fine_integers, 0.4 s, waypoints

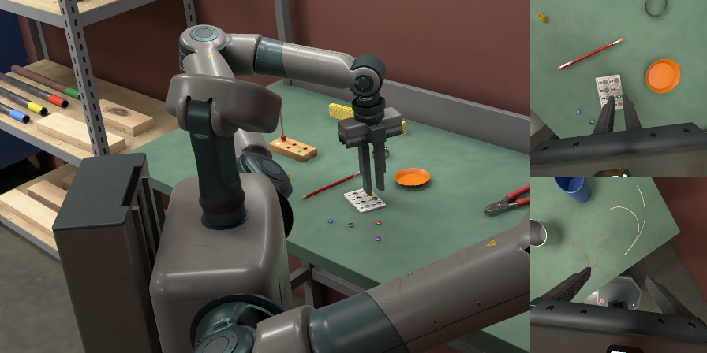R 565 88 179, 0 0 -100, 0 -100 0, 128. L 299 599 40, 0 0 -100, 94 35 0, 18. Camera 211 -1080 992, -8 88 -47, 99 2 -11
56539,8764,17923,31395,-3,-29,12800,29881,59925,3962,17845,25853,27,1819

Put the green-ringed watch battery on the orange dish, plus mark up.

56523,8777,17930,31406,-1,-15,12800,29882,59795,1847,17840,25858,28,1819
